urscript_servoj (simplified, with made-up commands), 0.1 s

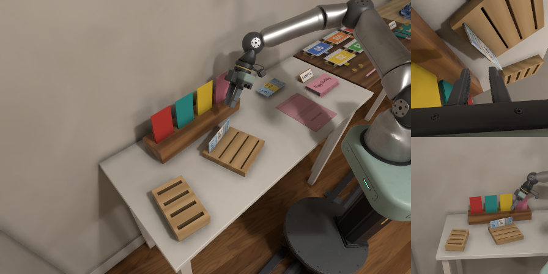R joints -94 -71 -101 103 -43 50 -26, 534 -207 146, 36 48 -80, -47 83 29, 26. Torso joints 538. Base. Camera 635 512 726, -1 -69 -73, -100 2 -1
servoj([-1.6455, -1.2401, -1.7659, 1.7952, -0.7556, 0.8728, -0.4513])
rq_move(195)
set_torso([0.538])
set_base([0.000, 0.000, 0.0000])

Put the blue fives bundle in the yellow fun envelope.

servoj([-1.6557, -1.2390, -1.8195, 1.7987, -0.7790, 0.8745, -0.8042])
set_base([0.000, 0.000, -0.0001])
